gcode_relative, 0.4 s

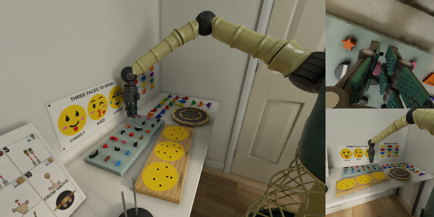R 792 -560 82, 1 0 -100, -48 -87 -1, 12. Base. Camera 751 277 510, -15 -89 -43, -99 16 0

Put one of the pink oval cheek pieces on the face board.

G91 G1 X-28.1 Y85.0 Z28.1 A-0.2 B0.1 C21.2 S7.2
